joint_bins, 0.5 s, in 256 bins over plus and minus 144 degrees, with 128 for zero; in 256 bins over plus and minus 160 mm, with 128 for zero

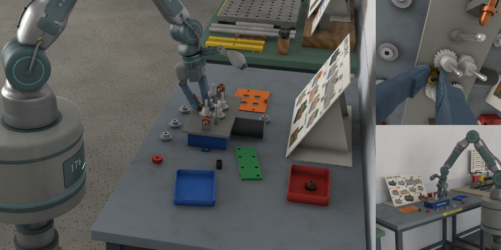R joints -35 29 117 -20 22 140, 483 274 92, 25 2 -97, 97 4 26, 16. Torso joints 208. Base. Camera 867 -1450 941, -22 86 -46, 97 25 2

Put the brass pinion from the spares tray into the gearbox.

128 127 128 129 129 127 78 128 128 128 128
